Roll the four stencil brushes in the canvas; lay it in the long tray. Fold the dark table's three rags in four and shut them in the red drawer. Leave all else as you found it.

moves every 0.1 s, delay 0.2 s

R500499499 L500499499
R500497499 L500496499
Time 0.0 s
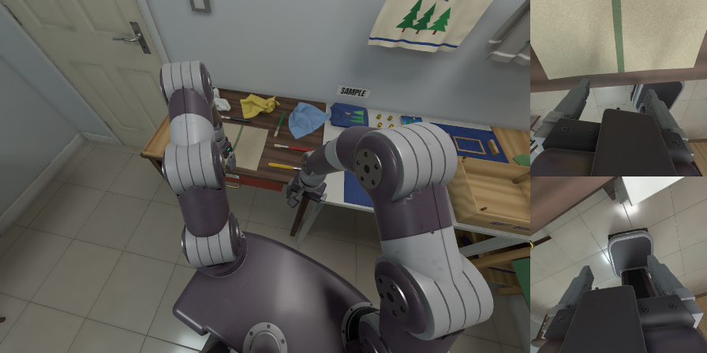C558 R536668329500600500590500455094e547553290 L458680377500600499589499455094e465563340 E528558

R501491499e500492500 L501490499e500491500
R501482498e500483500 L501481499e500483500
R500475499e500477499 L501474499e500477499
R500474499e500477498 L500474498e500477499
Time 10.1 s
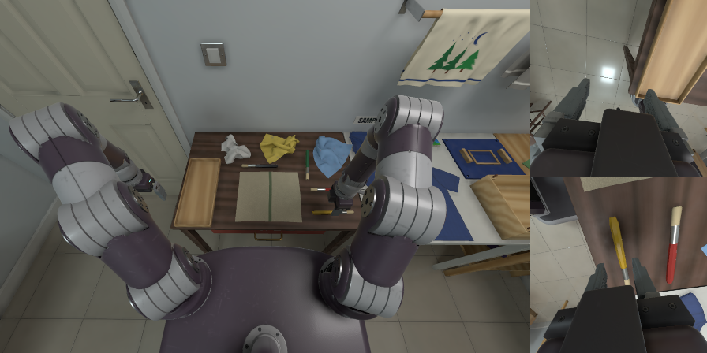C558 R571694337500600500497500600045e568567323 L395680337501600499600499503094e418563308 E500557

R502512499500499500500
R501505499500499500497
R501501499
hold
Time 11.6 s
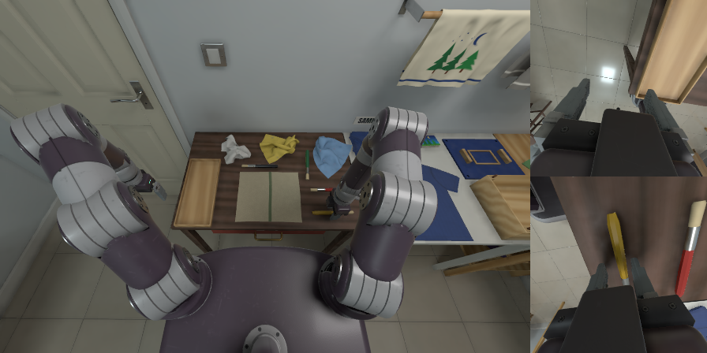C558 R573705337500600499496501600042e571578329 L394680337501600499600499503094e418564308 E500557

R501505499e500507503
R500505499e501505503
R500505499e501506503
R500505499e501506503
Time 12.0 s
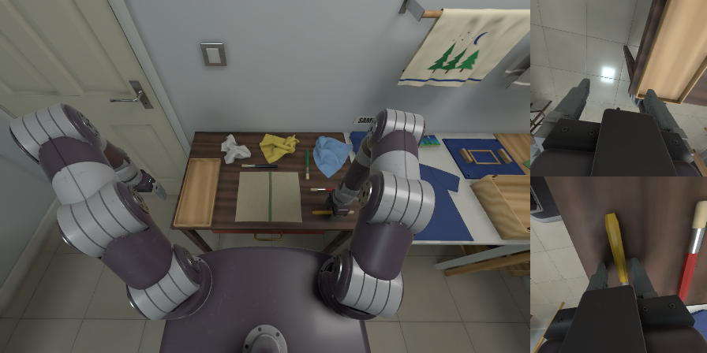C558 R573707337500600500495500600042e571580329 L395680337501600499600499503094e419564308 E500557

R500505499
R500499499500500500500
hold
hold
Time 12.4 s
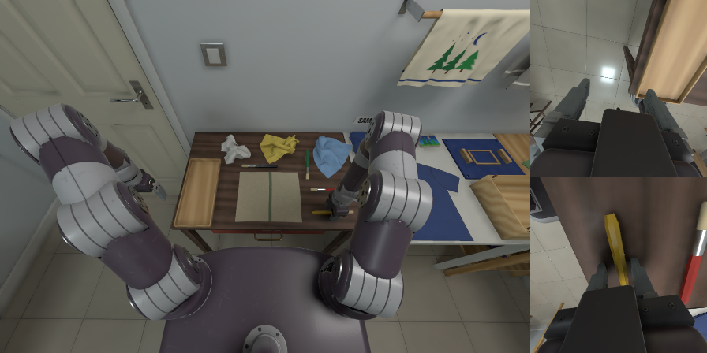C558 R573709337500600500496500600042e571582331 L395680337501600499600499503094e419564308 E500557

hold
hold
hold
R500498499501500500495
R500497499
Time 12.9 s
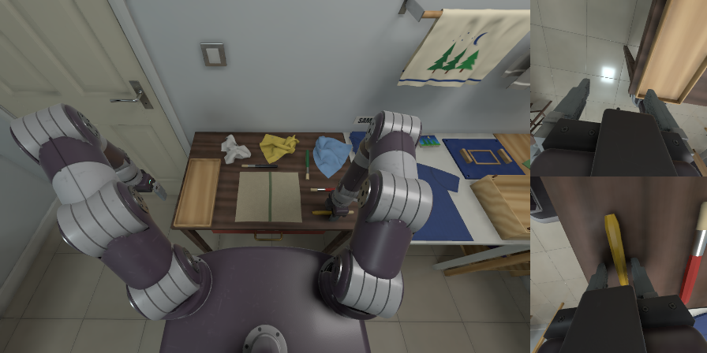C558 R573709337500600499495501600042e571582330 L395680337501600499600499503094e418564308 E500557

R500498499501500500495
R501499499500500500495
R501499499500500500495
R500499499500500500496
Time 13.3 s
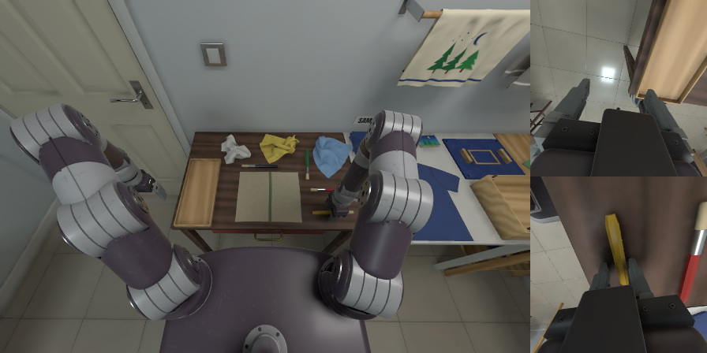C558 R572708337500600501495499600035e571581330 L395680337501600499600499503094e418564308 E500557

hold
hold
hold
R501499500500500500495
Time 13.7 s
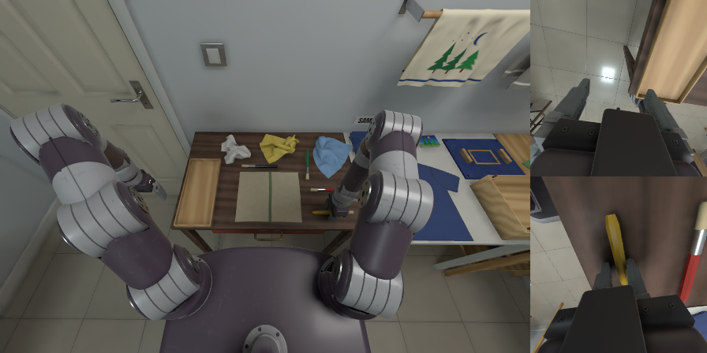C558 R572708337500600500495500600028e571581330 L394680337501600499600499503094e418564308 E500557

hold
R501500499500500500495
R500500499
R500499499500500500495
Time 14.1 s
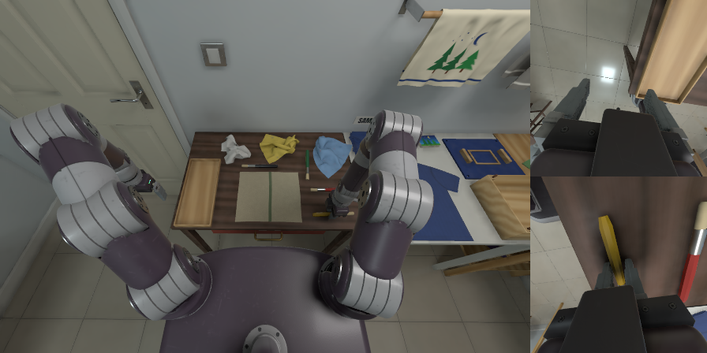C558 R573708337500600500495500600023e571581330 L395680337501600499600499503094e418564308 E500557

R500499499
R500499499501500500495
hold
R501500499500500500504
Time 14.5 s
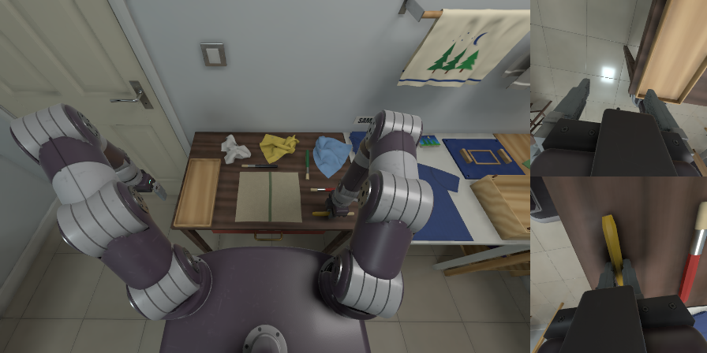C558 R573708337500600500495500600017e571581330 L395680337501600499600499503094e418564308 E500557

hold
hold
R500499499
hold
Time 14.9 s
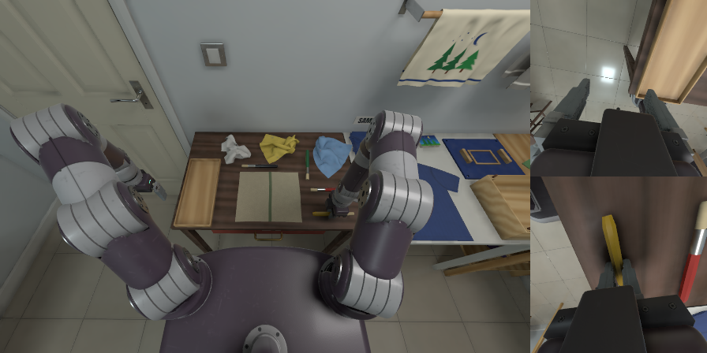C558 R573708337500600500495500600017e571581330 L395680337501600499600499503094e418564308 E500557

hold
R499493500e497495494 Le500500501
R497486501e493489487 Le500500502
R492478502e488482488
